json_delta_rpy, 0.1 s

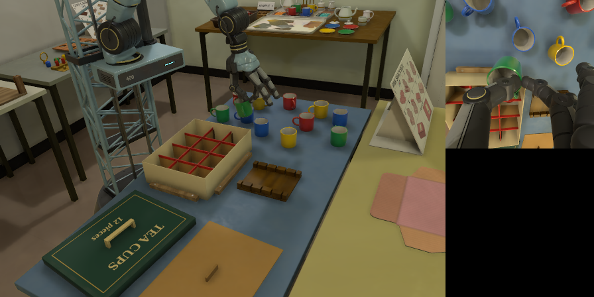R 628 158 181, 14 4 -99, 94 31 14, 0, tips 0 -9 175, 30 100 175, 0 11 176, -30 97 176. Base. Camera 1525 -778 767, -64 56 -52, 69 72 -8

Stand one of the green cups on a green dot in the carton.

{"arm": {"position": {"x": 3.0, "y": -11.5, "z": 0.3}, "rotation": {"roll": -0.1, "pitch": -0.2, "yaw": 5.2}}}
